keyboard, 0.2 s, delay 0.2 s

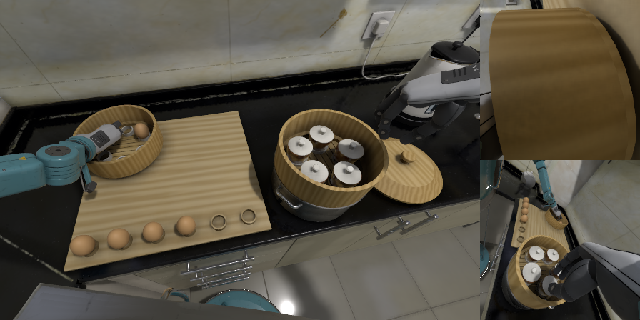R 282 284 260, 0 100 1, -88 0 47, 18, tips 15 30 124, 21 64 125, 4 63 125. L -414 486 437, -58 58 58, -67 7 -74, 35, tips 15 -23 124, 21 -73 125, 4 -74 125. Base. Head 6 54. Camera 533, 0 81 58, 100 0 0

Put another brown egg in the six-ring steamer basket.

R> x1 L> x14 thumb -1 13 3 index 0 -9 2 middle 0 -4 1
